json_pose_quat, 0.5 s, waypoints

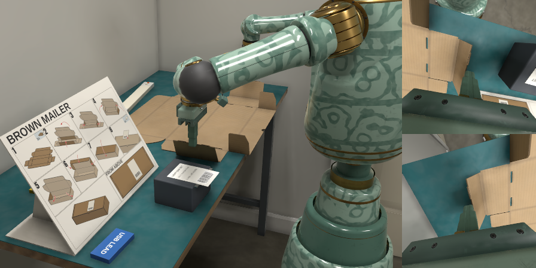R 502 -421 78, 1 -1 -100, -12 99 -2, 0. L 429 201 78, 0 2 -100, -12 99 2, 0. Base. Camera -146 1273 688, 41 -80 -43, -89 -46 1
{"right": {"position": [0.502, -0.421, 0.078], "rotation": [0.004, -0.059, 0.998, -0.007], "gripper": 0.000}, "left": {"position": [0.429, 0.201, 0.078], "rotation": [0.002, 0.060, -0.998, -0.008], "gripper": 0.000}, "base": [0.000, 0.000, 0.000]}

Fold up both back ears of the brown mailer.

{"right": {"position": [0.525, -0.433, 0.099], "rotation": [0.006, -0.055, 0.998, 0.001]}, "left": {"position": [0.447, 0.217, 0.100], "rotation": [0.003, 0.055, -0.998, -0.003]}}
